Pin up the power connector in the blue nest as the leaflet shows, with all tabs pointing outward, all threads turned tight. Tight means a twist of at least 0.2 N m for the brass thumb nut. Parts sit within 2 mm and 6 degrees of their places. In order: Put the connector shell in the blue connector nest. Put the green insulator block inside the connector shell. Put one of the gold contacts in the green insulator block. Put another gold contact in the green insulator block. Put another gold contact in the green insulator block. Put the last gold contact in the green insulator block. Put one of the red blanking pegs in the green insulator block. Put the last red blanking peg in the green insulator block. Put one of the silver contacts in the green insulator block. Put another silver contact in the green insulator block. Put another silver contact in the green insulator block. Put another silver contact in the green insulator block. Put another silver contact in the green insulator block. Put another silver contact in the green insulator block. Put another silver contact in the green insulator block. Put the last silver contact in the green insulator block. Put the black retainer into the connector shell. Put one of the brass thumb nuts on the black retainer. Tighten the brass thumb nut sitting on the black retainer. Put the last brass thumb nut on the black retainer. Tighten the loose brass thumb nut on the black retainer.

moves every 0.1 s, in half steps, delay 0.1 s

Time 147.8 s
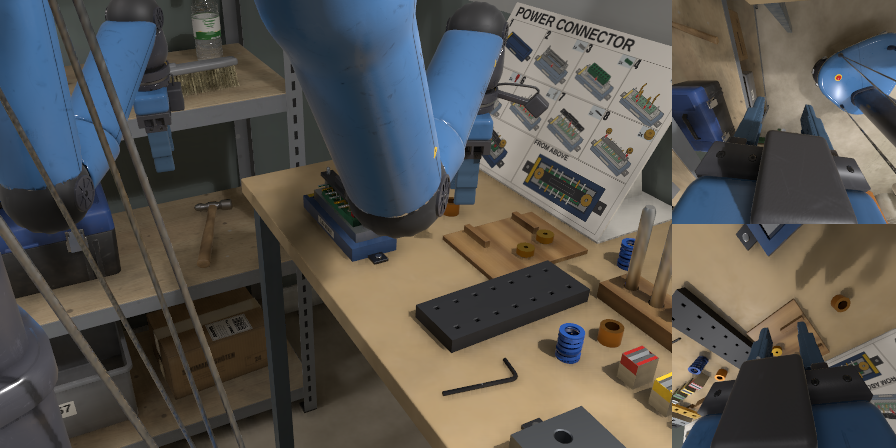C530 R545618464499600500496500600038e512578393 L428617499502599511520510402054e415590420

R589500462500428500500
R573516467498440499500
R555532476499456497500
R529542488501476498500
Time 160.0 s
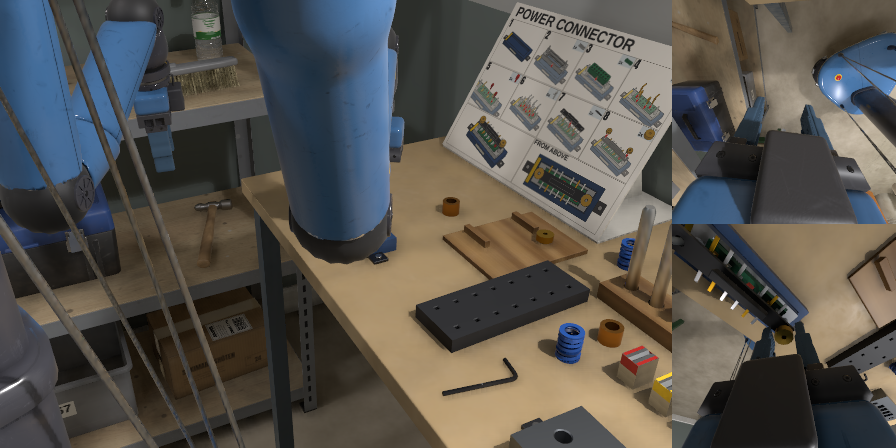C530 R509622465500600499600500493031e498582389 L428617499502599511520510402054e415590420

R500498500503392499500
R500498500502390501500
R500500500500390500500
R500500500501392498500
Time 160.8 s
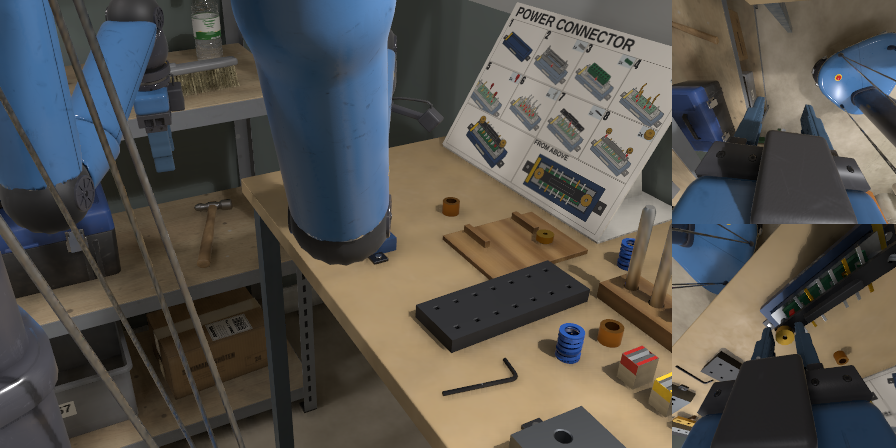C530 R509622466500600500497500600031e498582389 L428617499502599511520510402054e415590420

R500500500500390500500
R500498500501394498500
R500498500501400498500
R500500500500424500469
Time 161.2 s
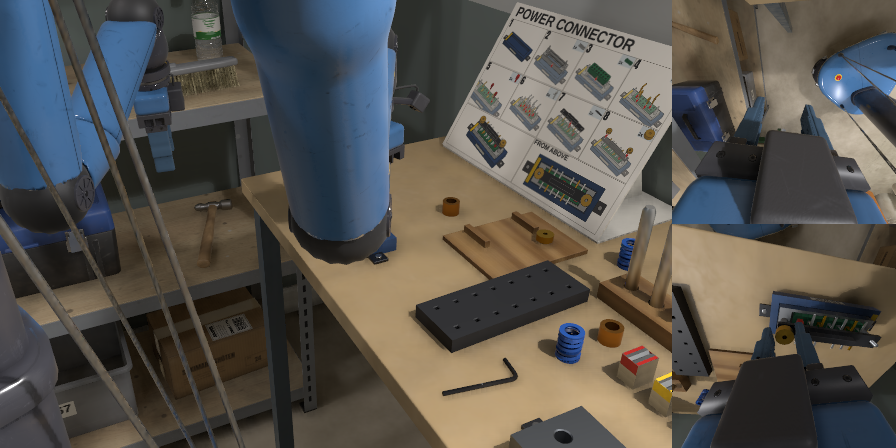C530 R509622466501600500424500566031e498582389 L428617499502599511520510402054e415590420

R500500500500464500500
hold
hold
hold
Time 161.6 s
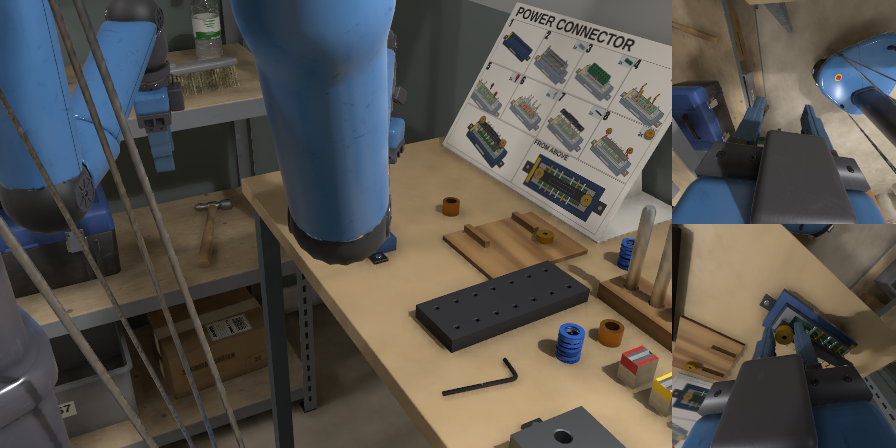C530 R509622466501600500407501536025e498582388 L428617499502599511520510402054e415590420

hold
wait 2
R501500498500542500500
R501500498499584502500
R501500498499600502500
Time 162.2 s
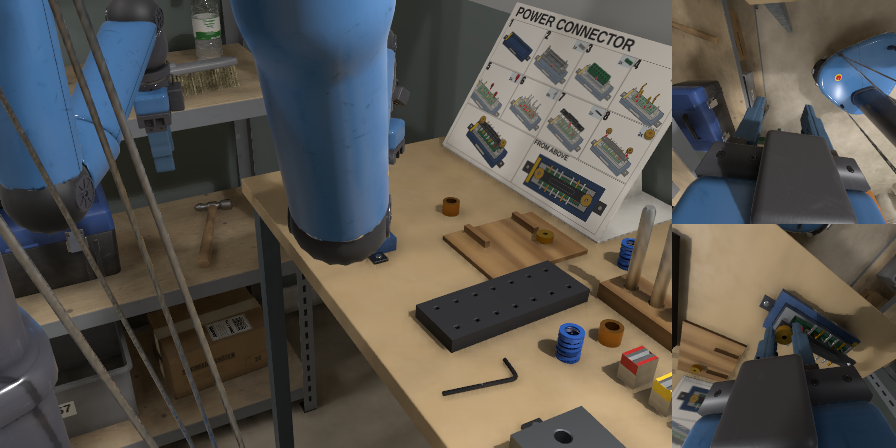C530 R509622466501600500412500548025e498582388 L428617499502599511520510402054e415590420

R500500500500606500500
R500500500500608500500
R500500500500610500500
R501500498500610500500
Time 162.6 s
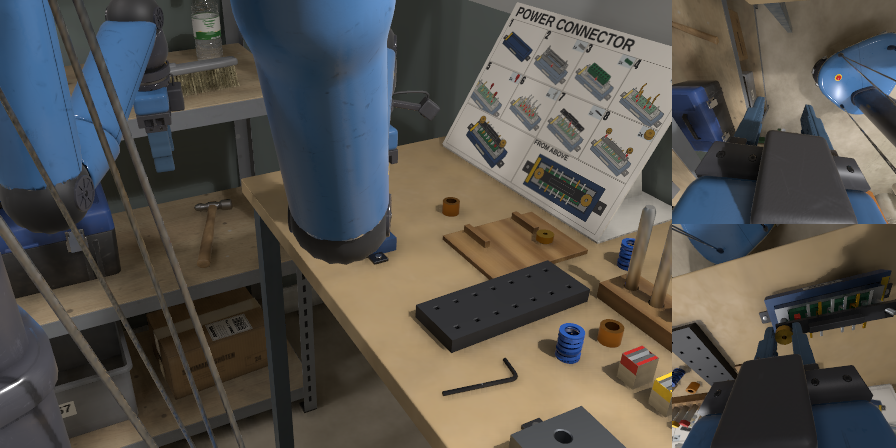C530 R509622466500600500473500596025e498582389 L428617499502599511520510402054e415590420

R501500498500608500500
R500500500500608500500
R500500500500610500500
R500500500500610500500
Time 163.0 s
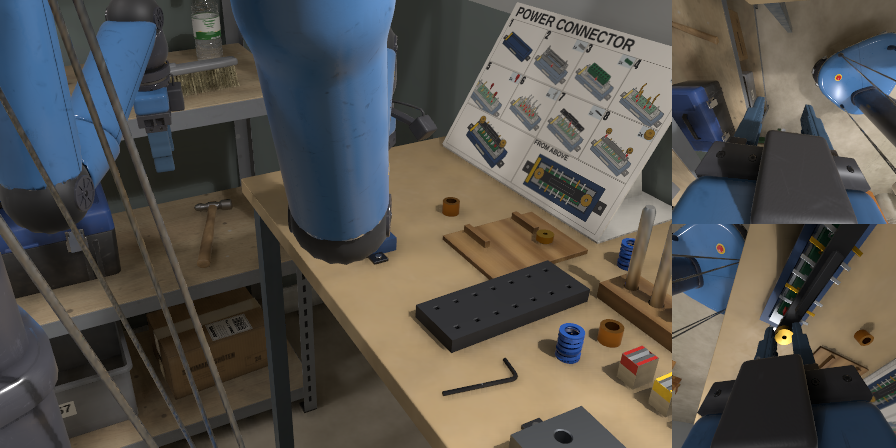C530 R509622466500600500553500585025e498582389 L428617499502599511520510402054e415590420

R500500500500610500500
R500500500499608502500
R500500500499608502500
R498500499500610500500
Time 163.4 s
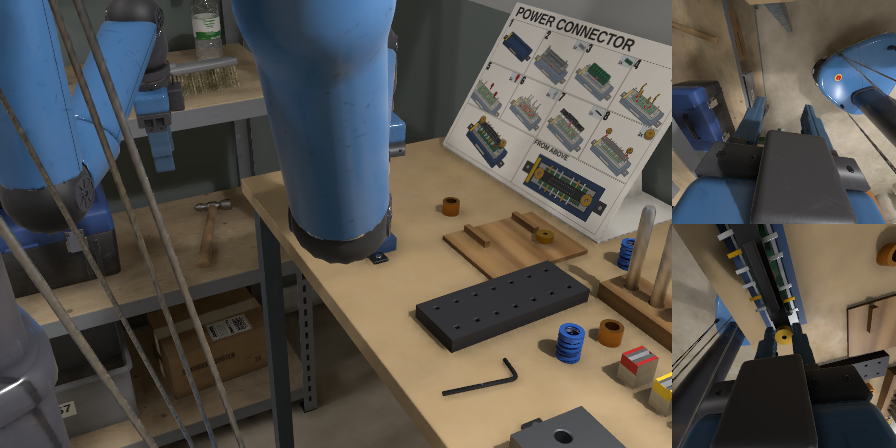C530 R509622466500600499598500517025e498582389 L428617499502599511520510402054e415590420

R498500499500610500500
R500500500499610502500
R500500500500610500500
R500500500500608500500
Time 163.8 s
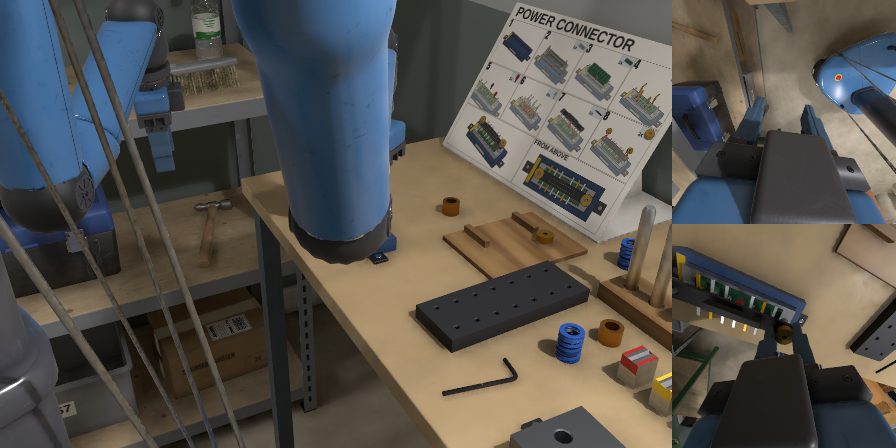C530 R508622466500600499579500438025e498582389 L428617499502599511520510402054e415590420

R500500500502608501500
R500500500500610500500
R500500500500610500500
R500500500500610500500
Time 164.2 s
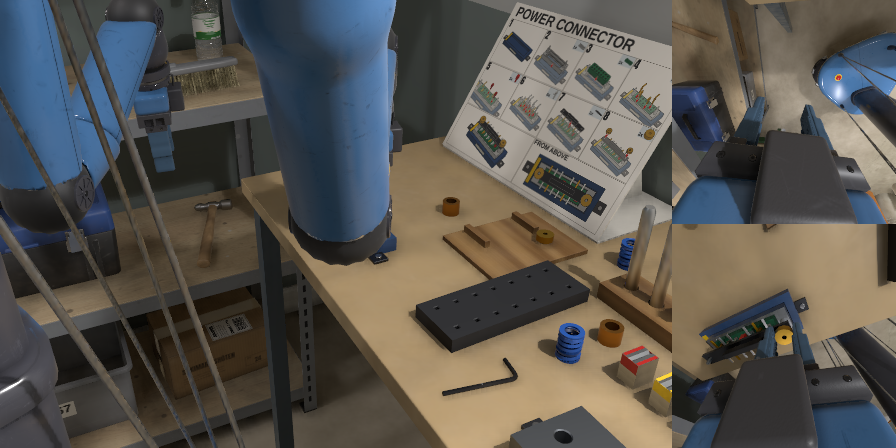C530 R508622466500600500507500400025e498582389 L428617499502599511520510402054e415590420

R500500500500610500500
R500500500500610500500
R500500500500608500500
R500500500500602500500
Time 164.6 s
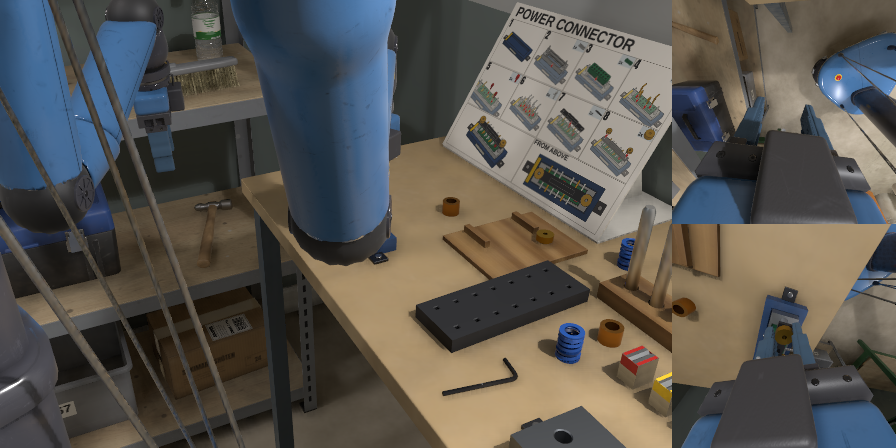C530 R508622466500600500430500428025e498582388 L428617499502599511520510402054e415590420

R500500500500590500500
R500500500500556500500
R500500500500520500500
hold
